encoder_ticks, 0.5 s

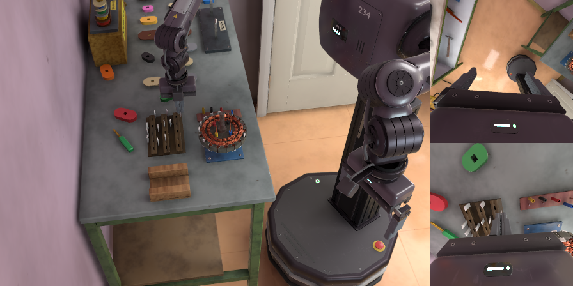R joints 81 61 -112 90 -59 -5 57, 452 -363 64, 0 0 -100, -88 48 0, 1. L joints -17 140 18 92 -81 47 111, 460 407 468, 0 0 -100, 0 -100 0, 110. Torso joints 828. Base. Camera 951 705 1269, -33 -56 -76, -85 53 -3
2965,2741,772,3068,1375,1995,2697,1,1857,3638,2248,3089,1128,2580,3312,110,828,0,0,2048

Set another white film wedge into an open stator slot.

3041,2786,765,3182,1311,1987,2535,0,1857,3640,2248,3088,1127,2582,3311,110,827,0,0,2048
